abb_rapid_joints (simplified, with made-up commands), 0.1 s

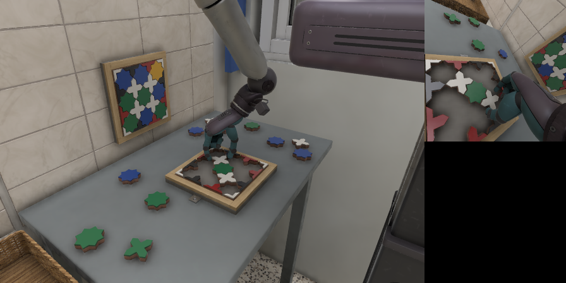R joints -9 92 -28 109 -47 -71 10, 383 -28 42, 0 0 -100, 71 70 0, 28, tips 15 17 124, 15 76 125, 6 43 74, -10 40 66, -22 40 58. Torso joints 972. Base. Camera -7 540 449, 52 -71 -47, -81 -59 -1
MoveAbsJ [-8.9,91.6,-28.4,108.6,-46.5,-70.9,10.1], v10, fine, tool0;
g_MoveTo 27.9;
Set_thumb [14.8,16.9,124.2];
Set_index [15.0,76.3,125.5];
Set_middle [6.0,43.4,73.9];
Set_ring [-9.6,40.4,65.6];
Set_little [-21.6,39.6,57.5];
Set_torso [972.2];
Set_base [0.0,0.0,0.0];

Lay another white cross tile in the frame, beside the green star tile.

MoveAbsJ [-6.9,88.7,-28.8,113.7,-44.6,-72.1,10.9], v300, fine, tool0;
g_MoveTo 27.8;
Set_thumb [14.8,17.0,124.2];
Set_index [15.0,76.8,125.5];
Set_middle [5.7,43.5,74.1];
Set_ring [-9.7,40.4,66.0];
Set_little [-21.6,39.5,59.2];
